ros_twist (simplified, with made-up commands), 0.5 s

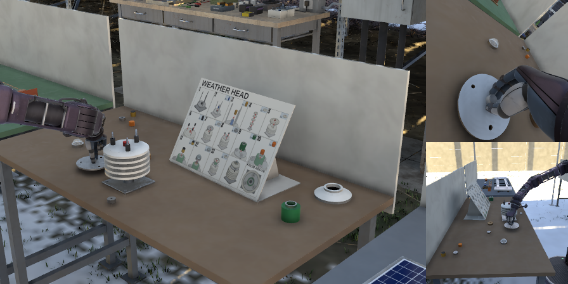R 629 -10 34, 3 2 -100, 81 58 3, 14, tips 13 24 105, 20 50 105, 5 49 105, -8 34 51, -17 33 47. Base. Camera -741 -1252 791, 81 46 -36, 49 -87 -1

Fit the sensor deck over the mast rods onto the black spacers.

twist: {linear: {x: 0.000, y: 0.000, z: 0.012}, angular: {x: 0.00, y: 0.00, z: 0.00}}
gripper: {position: 0.000}
thumb: {thumb_x: 0.000, thumb_y: 0.010, thumb_z: -0.003}
index: {index_x: -0.002, index_y: -0.003, index_z: -0.001}
middle: {middle_x: -0.002, middle_y: -0.004, middle_z: -0.002}
ring: {ring_x: 0.000, ring_y: 0.000, ring_z: -0.005}
little: {little_x: 0.000, little_y: 0.000, little_z: -0.003}
cmd_vel: {linear: {x: 0.000, y: 0.000}, angular: {z: 0.000}}
